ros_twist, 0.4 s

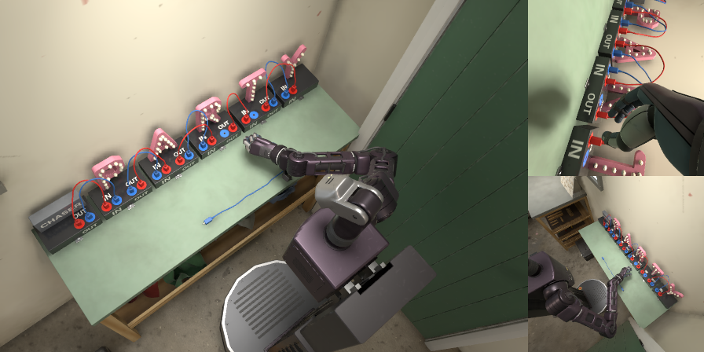R 495 -158 937, 74 -38 -55, 54 83 15, 21, tips 12 22 104, 20 56 106, 5 56 105, -8 34 55, -18 33 50. Base. Camera -18 399 2285, 26 -34 -90, -62 -78 11

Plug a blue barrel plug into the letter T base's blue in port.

twist: {linear: {x: -0.078, y: -0.025, z: 0.003}, angular: {x: 0.23, y: 0.34, z: -0.62}}
gripper: {position: 0.021}
thumb: {thumb_x: 0.000, thumb_y: 0.000, thumb_z: 0.000}
index: {index_x: 0.000, index_y: 0.000, index_z: 0.000}
middle: {middle_x: 0.000, middle_y: 0.000, middle_z: 0.000}
ring: {ring_x: 0.000, ring_y: 0.000, ring_z: 0.000}
little: {little_x: 0.000, little_y: 0.000, little_z: 0.000}
cmd_vel: {linear: {x: 0.000, y: 0.000}, angular: {z: 0.000}}
